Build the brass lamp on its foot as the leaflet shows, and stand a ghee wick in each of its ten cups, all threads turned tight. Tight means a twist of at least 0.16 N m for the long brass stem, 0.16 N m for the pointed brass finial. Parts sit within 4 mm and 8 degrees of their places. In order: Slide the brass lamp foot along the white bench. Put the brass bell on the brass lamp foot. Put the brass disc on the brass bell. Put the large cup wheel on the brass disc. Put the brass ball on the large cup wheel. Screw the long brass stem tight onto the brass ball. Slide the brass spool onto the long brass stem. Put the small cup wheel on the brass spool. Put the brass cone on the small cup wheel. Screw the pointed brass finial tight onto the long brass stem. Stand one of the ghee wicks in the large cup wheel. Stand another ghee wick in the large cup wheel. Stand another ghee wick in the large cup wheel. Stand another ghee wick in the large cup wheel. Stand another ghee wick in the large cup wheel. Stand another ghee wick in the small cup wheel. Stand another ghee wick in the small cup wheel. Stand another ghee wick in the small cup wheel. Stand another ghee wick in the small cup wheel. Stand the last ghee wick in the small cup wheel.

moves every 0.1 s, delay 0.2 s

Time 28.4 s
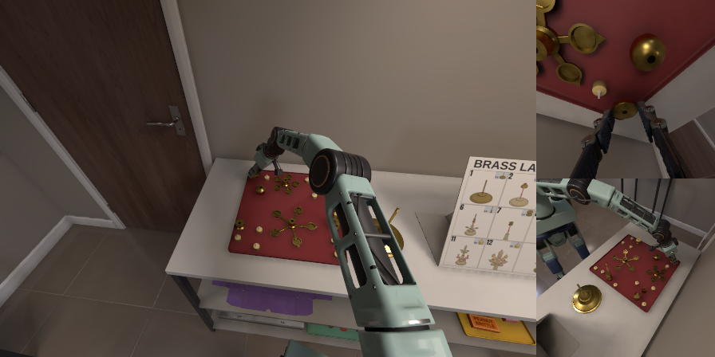C544 R496663436466586537428501431043e541567331

R542475471500506500500
R542478471499506500500
R544480470499506500500
R544481470499505500500
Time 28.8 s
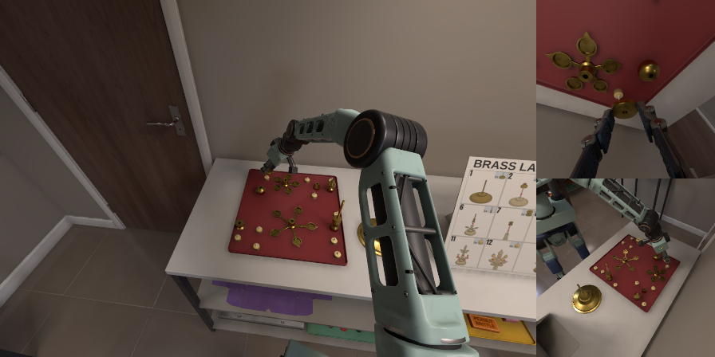C544 R515650422470586541421501439043e553544321

R545483470499505500500
R544484470499506500500
R544484470499506500500
R544484470499506500500
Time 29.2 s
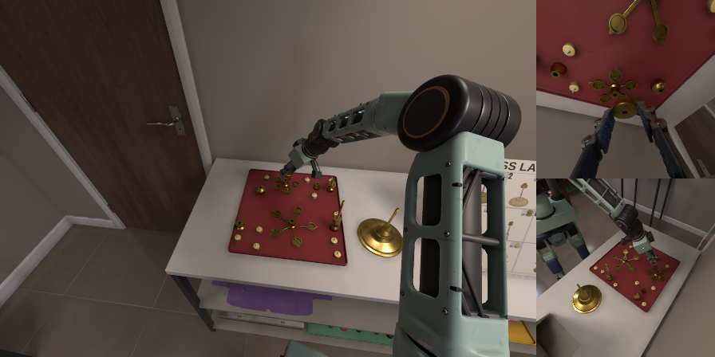C544 R532643410473586543416501445043e565530309

R546485470499506500500
R544486470499506501500
R545486470500506500500
R545486470500506500500
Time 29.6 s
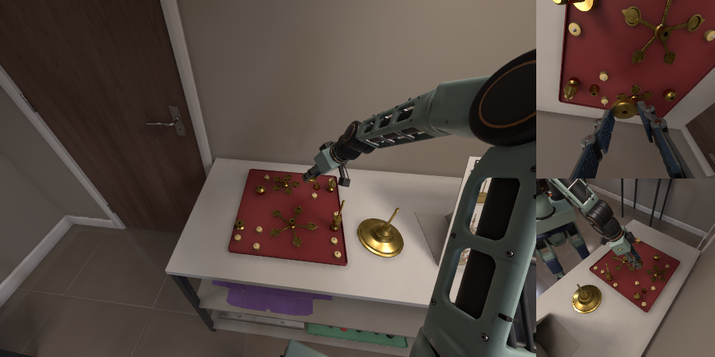C544 R551637396477586545411500454043e574521295

R545487470499506500500
R546487470499506500500
R546487470500506500500
R545488470500506500500
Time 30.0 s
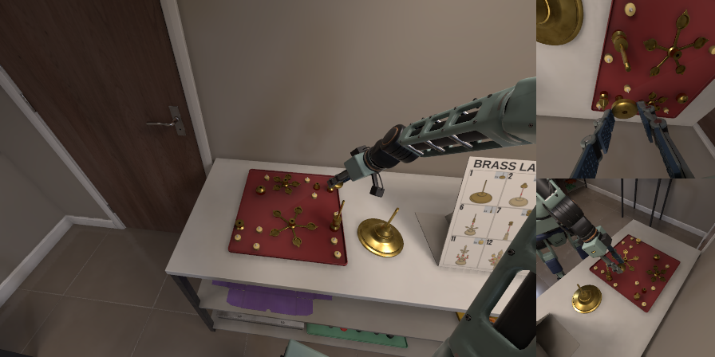C544 R570631382482587547407501462043e580514280

R546490469500506500500
R546491469499506500500
R545493470499506500500
R540497473500506500500
